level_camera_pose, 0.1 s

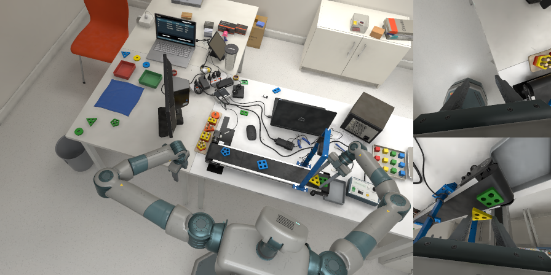R 630 1503 640, -61 71 -35, 50 0 -87, 57. L -96 1509 679, 1 100 0, 49 0 87, 77. Base. Camera 1627, 2 86 51, 100 -3 0
R658876410439571465550500413057 L476877420501600500549500587077 B500500500

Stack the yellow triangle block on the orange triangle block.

R666873398441571461555500416047
